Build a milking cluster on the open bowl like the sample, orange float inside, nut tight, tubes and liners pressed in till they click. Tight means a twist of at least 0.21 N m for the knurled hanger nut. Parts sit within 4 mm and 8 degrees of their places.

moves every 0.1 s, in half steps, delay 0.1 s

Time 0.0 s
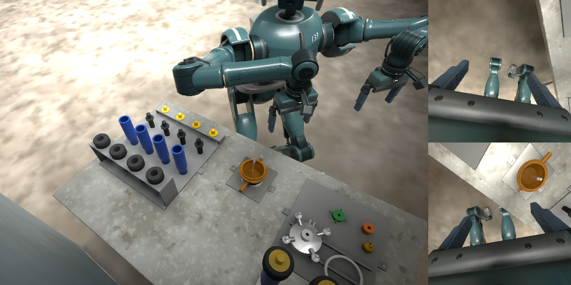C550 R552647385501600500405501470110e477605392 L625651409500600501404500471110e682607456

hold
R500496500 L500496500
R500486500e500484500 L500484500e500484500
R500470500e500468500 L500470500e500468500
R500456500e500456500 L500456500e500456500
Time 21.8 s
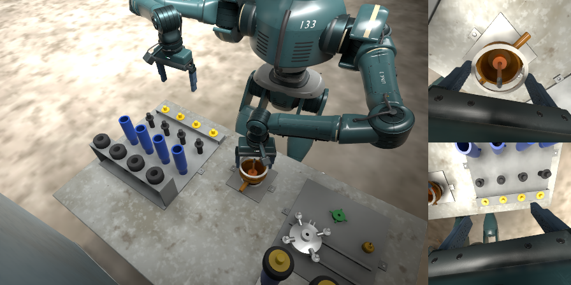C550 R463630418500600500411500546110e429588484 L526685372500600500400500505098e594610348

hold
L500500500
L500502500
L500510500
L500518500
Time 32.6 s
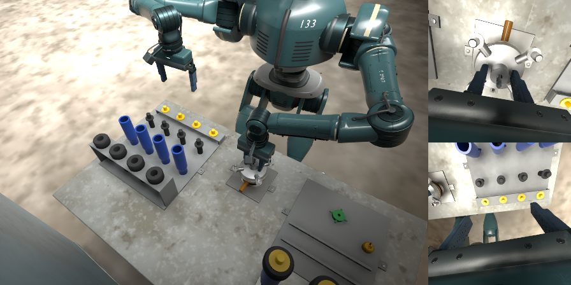C550 R463630418500600500411500546110e429588484 L525684372500600499417500556042e594608347

L503452499
L510438495500498500500
L521444491500494500503
L538464478500488500500
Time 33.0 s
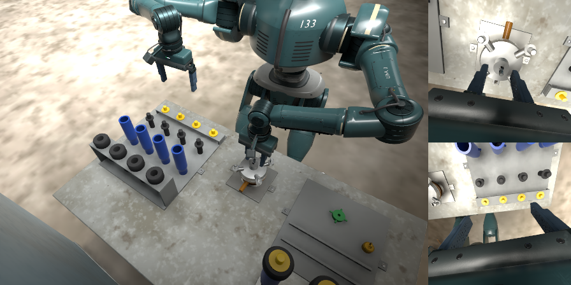C550 R463630418500600500411500546110e429588484 L527675371500600499417500556042e595604347

L558488466500482500500
L577510454500476500500
L588520448500472500504
L593528447503470499500
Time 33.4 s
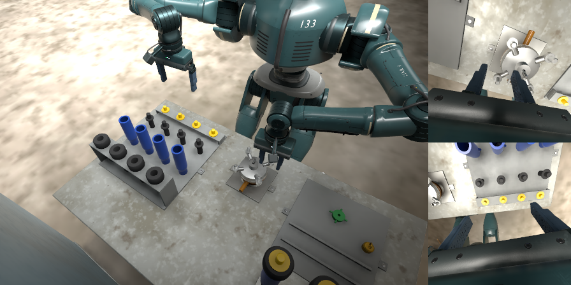C550 R463630418500600500411500546110e429588484 L540673364500600499410500543049e609602346

L593530446500470500500
L593530446500470500500
L593530446500472500504e588502527
L591530447500472500500e579500530
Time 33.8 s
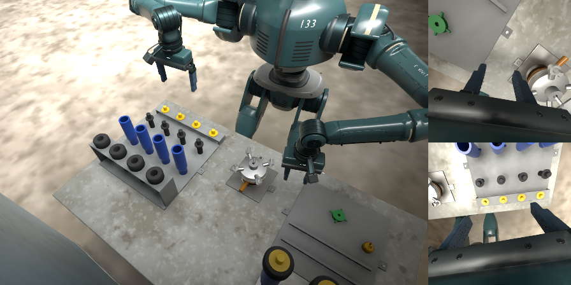C550 R463630418500600500411500546110e429588484 L559679353500600500403500523053e630604349

L591530447500470500500e577500534
L593530447500470500500e572500536
L591530447501472498504
L583534450501474498500
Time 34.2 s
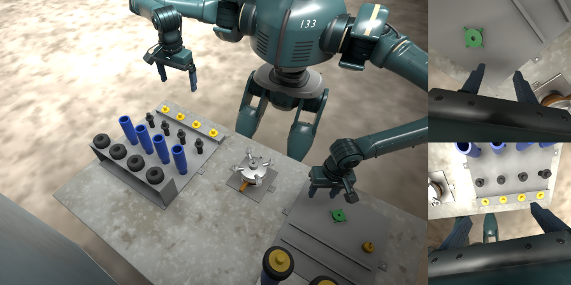C550 R463630418500600500411500546110e429588484 L578685342500600500400500502057e646604356

L574540457500478500500
L552544470498484499500
L531542482498490499500
L512528492
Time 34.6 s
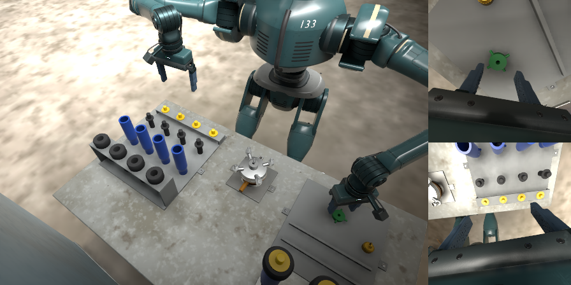C550 R464630418500600500411500546110e429588484 L592694334500600500401500488057e654605362

hold
hold
hold
hold
L497514501500500500497
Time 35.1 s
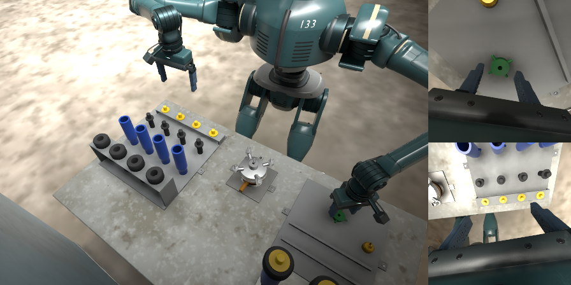C550 R463630418500600500411500546110e429588484 L593696334500600500401500487057e653606362

L497526501500500500489
L499532502
L500528500
L500518500
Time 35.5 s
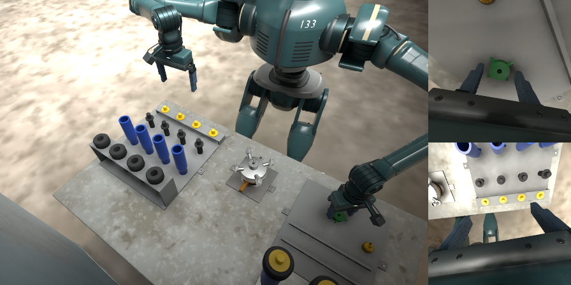C550 R463630418500600500411500546110e429588484 L592701334500600500401500487057e652608361

hold
hold
L500500500500500500486
hold
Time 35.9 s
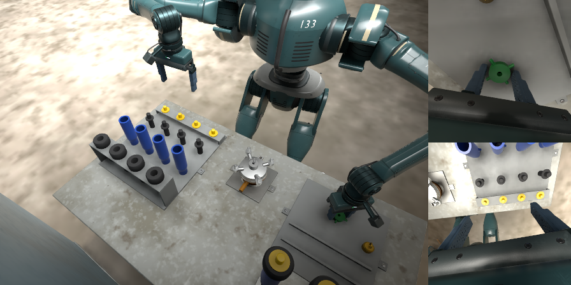C550 R463630418500600500411500546110e429588484 L592702334500600500401500487042e651609360

hold
hold
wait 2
L495476502
L486452508
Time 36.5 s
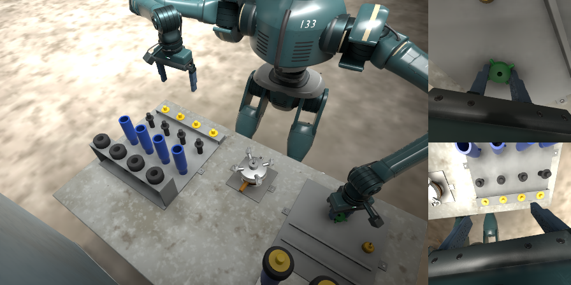C550 R463630418500600500411500546110e429588484 L592702334500600500401500487037e651609360

L462438522500498500500
L439438537
L420444547500496500500e461488474
L413450548e448486467
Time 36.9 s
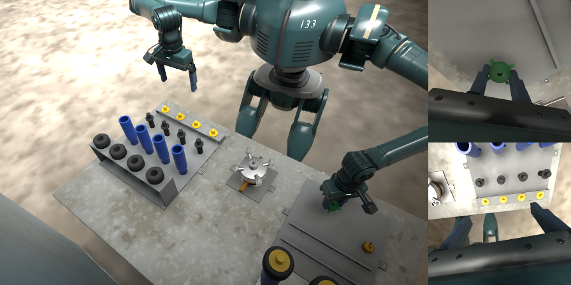C550 R463630418500600500411500546110e429588484 L583690339500600500401500486037e651606359

L410458551502496501500
L409460553502496501500
L407458554502496501500
L407458554500496500500
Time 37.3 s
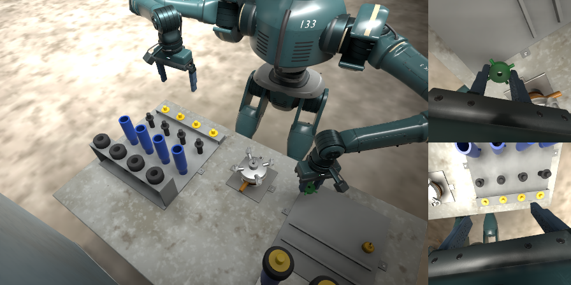C550 R463630418500600500411500546110e429588484 L564681350500600500402500483037e638604353

L407458554500496500500
L407458554499496502500
L409458553501496503500e402484486
L411460554502496501500e400480492
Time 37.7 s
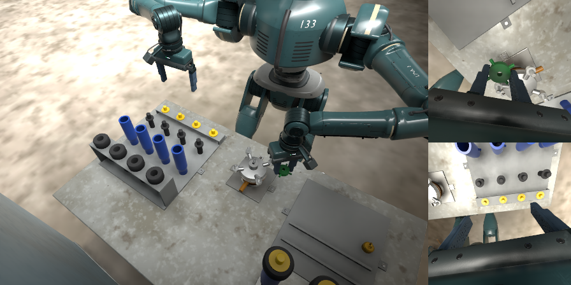C550 R463630418500600500411500546110e429588484 L545672361500600500402500480037e620603347

L415470549500496500500
L425484544500496500500
L446504531
L468518518
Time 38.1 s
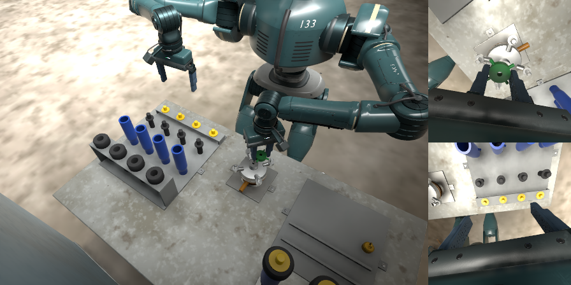C550 R463630418500600500411500546110e429588484 L528667370501600500403500477037e600600346

L487518506
hold
hold
hold
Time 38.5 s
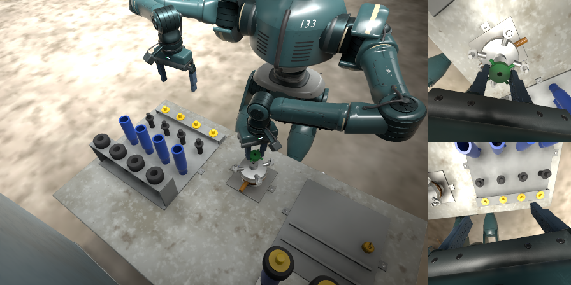C550 R463630418500600500411500546110e429588484 L525669372500600500403500477037e595602347

L500510500
L500520500
L500524500
L500518500
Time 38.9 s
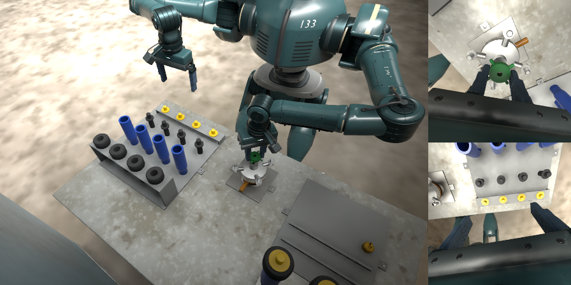C550 R463630418500600500411500546110e429588484 L525672372500600500403500477037e595603347

L500516500
L500516500
L500518500
L500518500
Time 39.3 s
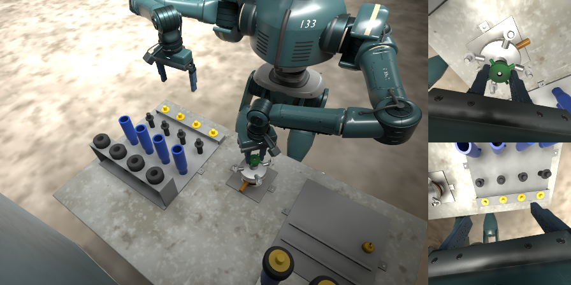C550 R463630418500600500411500546110e429588484 L525676372500600500403500477037e595605347

L500520500
L500518500
L500512500
hold
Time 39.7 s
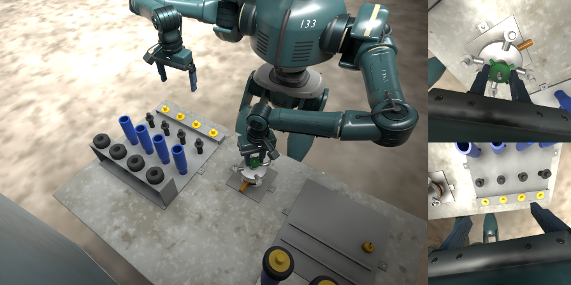C550 R463630418500600500411500546110e429588484 L526679372500600500403500477037e595607347

hold
L500500500
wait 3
L500500500500500500511
hold
hold
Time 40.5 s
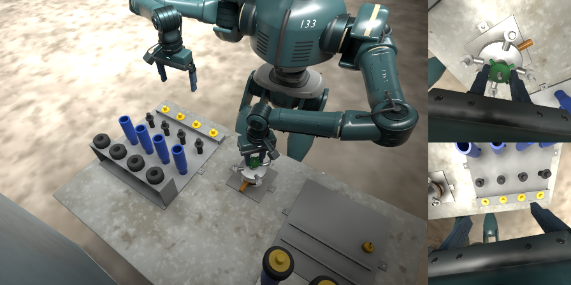C550 R463630418500600500411500546110e429588484 L526679372500600500403500477038e595607347

hold
hold
hold
L500480500
L503462497500498500500
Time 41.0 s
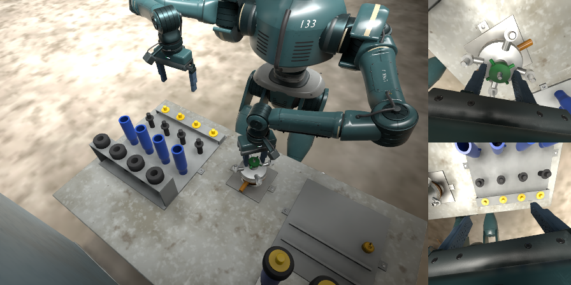C550 R463630418500600500411500546110e429588484 L526679372500600500403500477048e595607347

L515454489500496500500
L530462477500494500500
L552476458500490500500
L573494444500488500500
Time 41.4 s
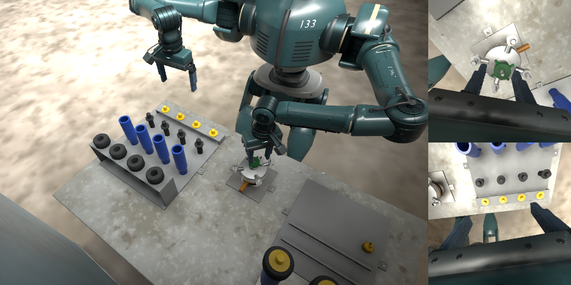C550 R463630418500600500411500546110e429588484 L530670369500600500404500474048e599603346

L584506436500486500500
L585512434500484500500
L584516436500484500500
L585516434500484500500
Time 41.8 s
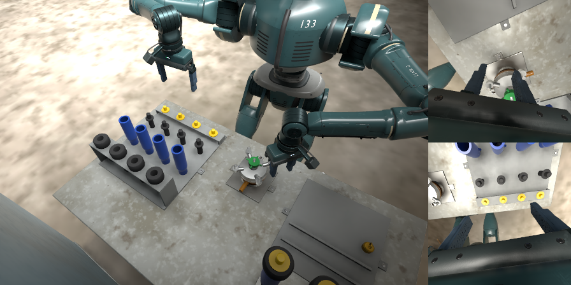C550 R463630418500600500411500546110e429588484 L547671356500600500407500464048e618602347

L585516434501484498500e578498521
L585516434501484498500e574494524
L584516436500486500500
L585516434500484500500
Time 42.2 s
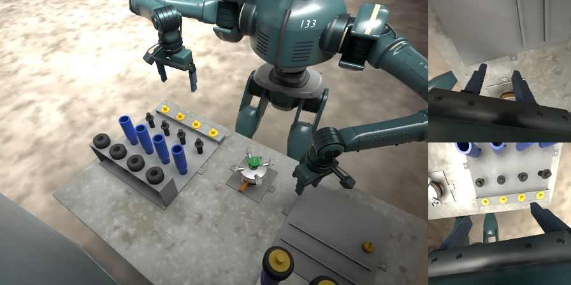C550 R463630418500600500411500546110e429588484 L564675342500600501412500453048e635602351

L585516434498484499500
L585516434498484499500
L585516434500484500500
L584516436500484500500
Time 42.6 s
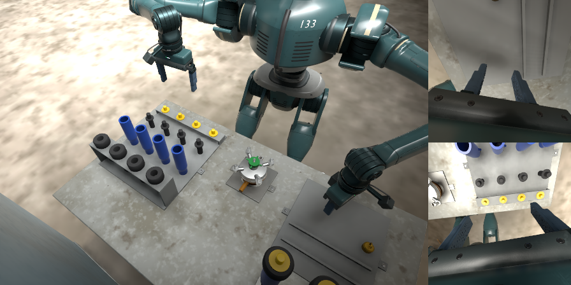C550 R463630418500600500411500546110e429588484 L582678329500600500417500444048e648603357

L584516436500486500500
L582518437500486500500
L574522440500486500500e512500509
L564530449498488499500e505502504
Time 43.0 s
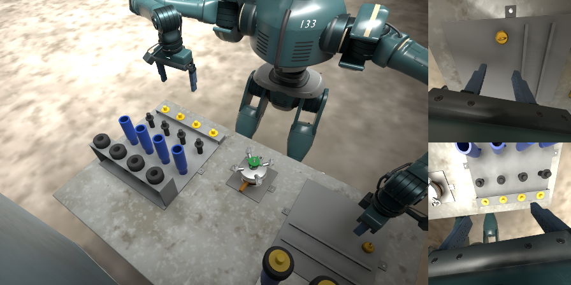C550 R463630418500600500411500546110e429588484 L600682315499600500424500435048e654604362

L543534465498492499500e498508499
L527538480e493510495
L510524491500498500500
L503510497
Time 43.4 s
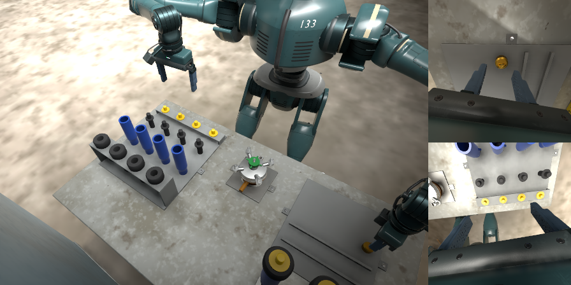C550 R463630418500600500411500546110e429588484 L608689309500600500427500431048e654605362

hold
hold
L494516500
L489532500500500500495
L489542500
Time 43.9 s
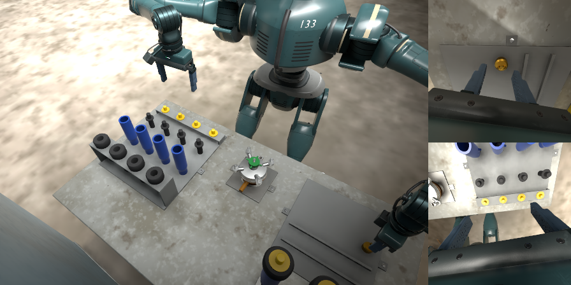C550 R463630418500600500411500546110e429588484 L608690309500600500428500431048e653605361

L494542498500500500493
L500544500
L500540500
L500524500
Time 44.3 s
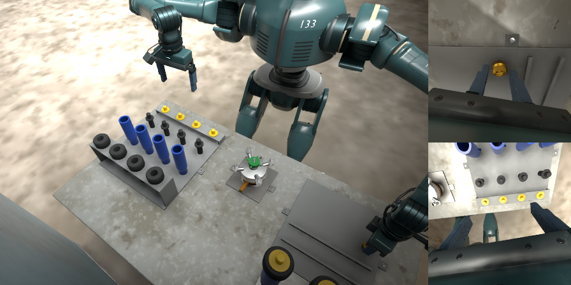C550 R463630418500600500411500546110e429588484 L606699309500600500428500431039e650609359

hold
L500500500
L500500500500500500487
hold
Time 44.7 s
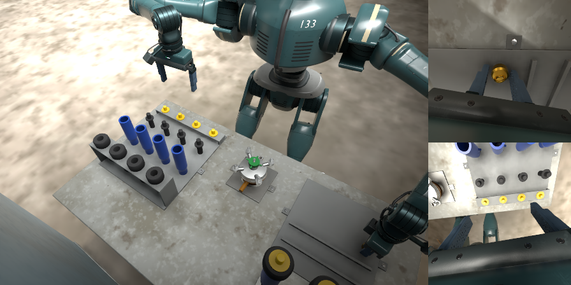C550 R463630418500600500411500546110e429588484 L606703309500600500428500431039e649610359

hold
hold
hold
hold
L494476504500498500500
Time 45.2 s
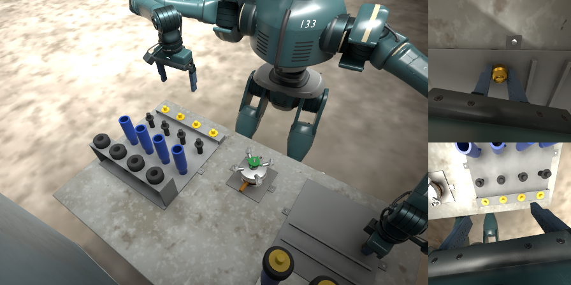C550 R463630418500600500411500546110e429588484 L606703309500600500428500431029e649610359

L488454510500494500500
L467440526498484499500
L444442545500476500500
L424450559500468500500
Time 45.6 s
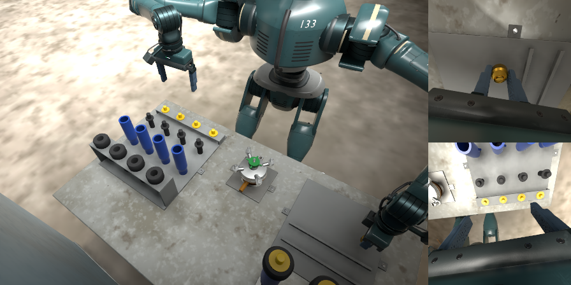C550 R464630418500600500411500546110e429588484 L602694312500600499433500426029e651607360

L418460565500464500500
L414466568502462501500e478492485
L412468567502462501500e467490479
L412468567500462500500e462492477
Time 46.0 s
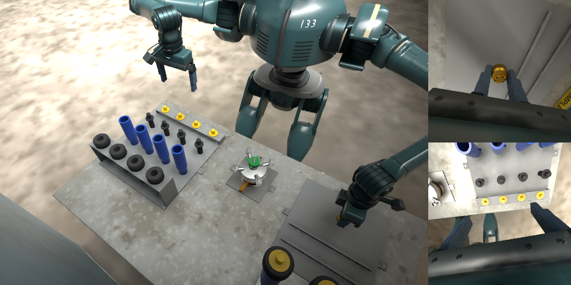C550 R463630418500600500411500546110e429588484 L585685326500600500454500411029e649605358

L414468570500462500500e455498477
L412466569501460503500e452494475
L414468570501460503500
L414468568500462500500
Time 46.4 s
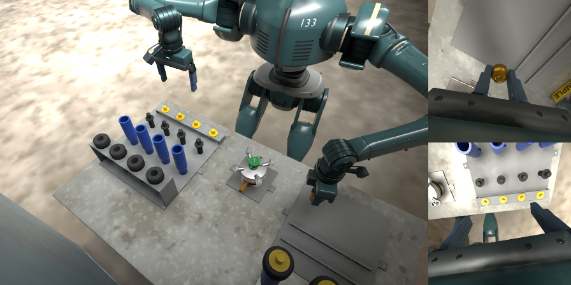C550 R464630418500600500411500546110e429587484 L566679340500600500480499402029e640604353

L412466567500462500500
L414468568502462501500
L414466570501462503500
L414466568499462502500
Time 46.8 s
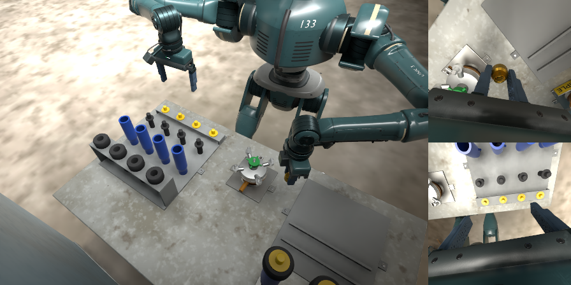C550 R463630418500600500411500546110e429588484 L548672354500600500506500400029e625604348

L415468566500462500500e400488492
L418478563502464501500e405492498
L427490556501468503500e415500504
L450510541499476502500e438510506
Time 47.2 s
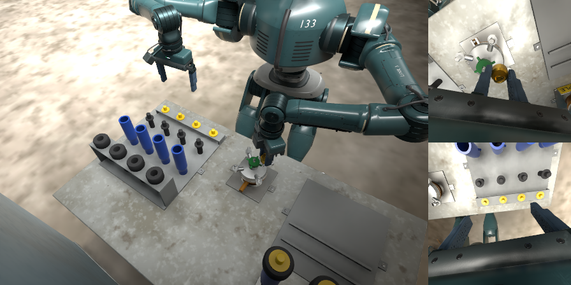C550 R463630418500600500411500546110e429588484 L531666367500600500532500405029e605602346

L472522524500486500500
L488520510
hold
hold
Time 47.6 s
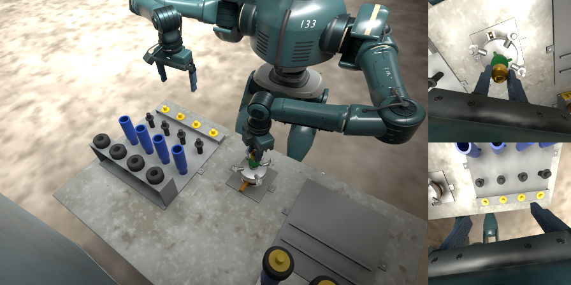C550 R463630418500600500411500546110e429588484 L525669372500600500540500408029e596604347

hold
L501510498
L500520500
L500522500
L500516500
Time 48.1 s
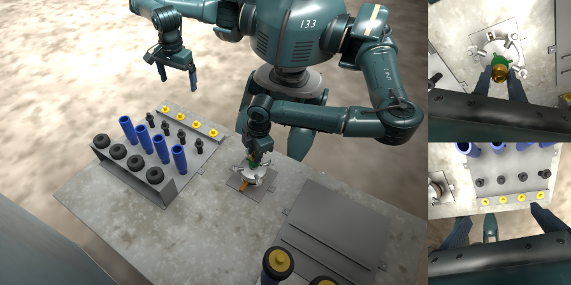C550 R463630418500600500411500546110e429588484 L525672372500600500540500408029e596605347

L500514500
L500514500
L500510500
hold
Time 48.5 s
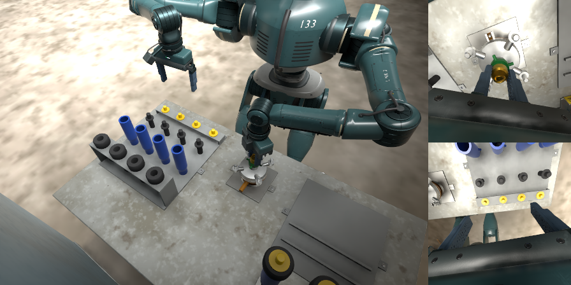C550 R464630418500600500411500546110e429588484 L526675372500600500540500408029e596607347

hold
L500504500500546500500
L500504500501590498500
L500504500501614498500
L500504500500616500500
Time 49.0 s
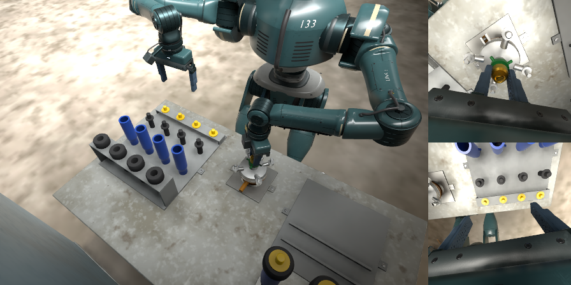C550 R464630418500600500411500546110e429588484 L526675372500600500511500401029e596607347

L498504499500618500500
L500504500498618499500e498486499
L498504499498618499500
L498504499499616497500
